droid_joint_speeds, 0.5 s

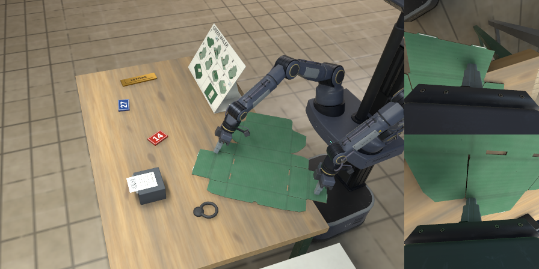R joints -13 68 -7 46 -18 44 46, 749 -87 18, 44 7 -90, 42 87 27, 0. L joints 5 25 -5 112 -34 34 -13, 452 291 15, 17 4 -98, 48 87 12, 0. Torso joints 429. Base. Camera 1333 961 1350, -30 -63 -72, -91 41 3

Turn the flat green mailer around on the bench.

[-0.08, 0.21, 0.10, -0.26, -0.10, -0.07, -0.40, 1.00, -0.27, -0.14, -0.12, 0.36, 0.08, 0.03, 0.71, 0.99, 0.000, 0.000, 0.000, 0.000]
